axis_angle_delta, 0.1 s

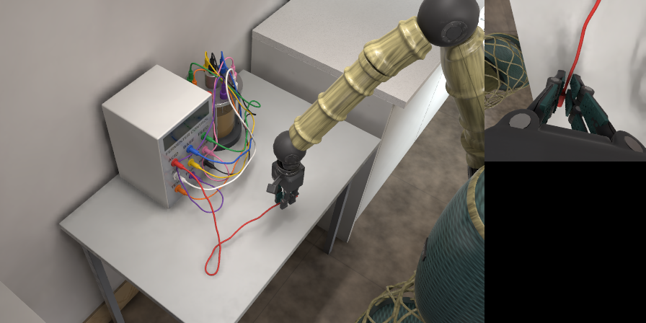R 591 -81 72, -2 -3 -100, 80 -60 0, 12. Base. Camera 455 805 1283, 19 -62 -76, -95 -31 2

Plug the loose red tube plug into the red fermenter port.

position: 1.2 -1.1 4.6; rotation: 0.24 -0.12 0.96 15.3; gripper: 0.0
base: 0.0 0.0 0.0
